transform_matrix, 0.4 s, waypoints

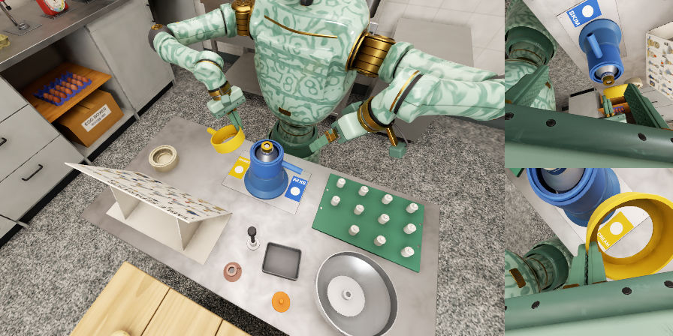R 408 -25 191, -2 41 -91, 93 -32 -16, 2. L 402 282 308, -4 -46 -89, 88 -43 18, 106. Base. Camera 827 360 758, -44 -36 -82, -58 81 -4
right matrix: 0.360 0.933 -0.019 0.408 0.853 -0.321 0.411 -0.025 0.378 -0.164 -0.911 0.191; gripper: 0.002
left matrix: 0.464 0.885 -0.036 0.402 0.779 -0.428 -0.458 0.282 -0.421 0.185 -0.888 0.308; gripper: 0.106
base: 0.000 0.000 0.000

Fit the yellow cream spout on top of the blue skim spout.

right matrix: 0.367 0.930 -0.014 0.402 0.594 -0.222 0.773 -0.015 0.716 -0.292 -0.634 0.264; gripper: 0.000
left matrix: 0.435 0.900 -0.036 0.416 0.503 -0.275 -0.819 0.225 -0.747 0.338 -0.572 0.326
